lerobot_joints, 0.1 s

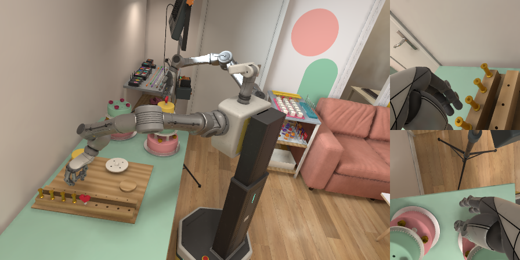R joints 109 40 -117 65 -23 56 -66, 734 25 342, 8 91 -41, -4 -41 -91, 45, tips 26 88 116, 35 145 115, 6 155 121, -23 146 116. L joints 33 114 -68 90 -110 57 -80, 357 787 152, 0 4 -100, 5 -100 -4, 31, tips 15 -27 134, 26 -75 135, 6 -75 135, -11 -43 71. Torso joints 728. Base. Camera -584 1141 1027, 55 -67 -50, -71 -69 15
{"right_j1.pos": 109.5, "right_j2.pos": 40.4, "right_j3.pos": -117.4, "right_j4.pos": 64.6, "right_j5.pos": -23.0, "right_j6.pos": 56.5, "right_j7.pos": -65.8, "right_grip.pos": 44, "right_thumb_x.pos": 26.3, "right_thumb_y.pos": 88.1, "right_thumb_z.pos": 116.4, "right_index_x.pos": 35.1, "right_index_y.pos": 144.5, "right_index_z.pos": 115.0, "right_middle_x.pos": 5.6, "right_middle_y.pos": 154.6, "right_middle_z.pos": 121.1, "right_ring_x.pos": -23.1, "right_ring_y.pos": 146.0, "right_ring_z.pos": 116.0, "left_j1.pos": 33.0, "left_j2.pos": 113.7, "left_j3.pos": -67.8, "left_j4.pos": 89.8, "left_j5.pos": -109.9, "left_j6.pos": 57.2, "left_j7.pos": -80.2, "left_grip.pos": 30, "left_thumb_x.pos": 14.7, "left_thumb_y.pos": -27.0, "left_thumb_z.pos": 133.9, "left_index_x.pos": 25.7, "left_index_y.pos": -74.6, "left_index_z.pos": 135.3, "left_middle_x.pos": 6.5, "left_middle_y.pos": -74.6, "left_middle_z.pos": 135.1, "left_ring_x.pos": -10.7, "left_ring_y.pos": -43.4, "left_ring_z.pos": 71.4, "t1.pos": 727.7, "forward.pos": 0.0, "left.pos": 0.0, "turn_left.pos": 0.0}

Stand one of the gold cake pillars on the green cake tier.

{"right_j1.pos": 109.4, "right_j2.pos": 40.4, "right_j3.pos": -117.4, "right_j4.pos": 64.5, "right_j5.pos": -22.9, "right_j6.pos": 56.5, "right_j7.pos": -65.8, "right_grip.pos": 43, "right_thumb_x.pos": 26.3, "right_thumb_y.pos": 89.0, "right_thumb_z.pos": 116.2, "right_index_x.pos": 35.0, "right_index_y.pos": 144.5, "right_index_z.pos": 115.0, "right_middle_x.pos": 5.6, "right_middle_y.pos": 154.8, "right_middle_z.pos": 121.0, "right_ring_x.pos": -23.1, "right_ring_y.pos": 145.9, "right_ring_z.pos": 116.1, "left_j1.pos": 30.8, "left_j2.pos": 113.3, "left_j3.pos": -70.2, "left_j4.pos": 85.8, "left_j5.pos": -108.1, "left_j6.pos": 53.0, "left_j7.pos": -81.1, "left_grip.pos": 30, "left_thumb_x.pos": 15.0, "left_thumb_y.pos": -26.5, "left_thumb_z.pos": 133.8, "left_index_x.pos": 25.9, "left_index_y.pos": -75.1, "left_index_z.pos": 135.3, "left_middle_x.pos": 6.5, "left_middle_y.pos": -74.6, "left_middle_z.pos": 135.1, "left_ring_x.pos": -10.7, "left_ring_y.pos": -43.3, "left_ring_z.pos": 71.5, "t1.pos": 727.7, "forward.pos": 0.0, "left.pos": 0.0, "turn_left.pos": 0.0}
